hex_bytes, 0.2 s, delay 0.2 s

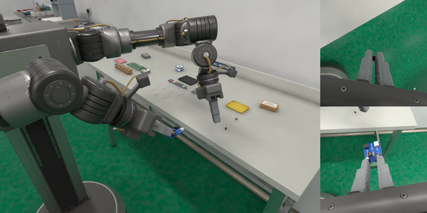R 4 335 413, 67 66 35, 63 -26 -73, 14. L 177 401 553, 22 91 -35, -2 -36 -93, 7. Camera 538, -1 54 84, 100 2 0

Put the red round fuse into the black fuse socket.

83186F7977417DF7C2FFB71590776879D695700FFF
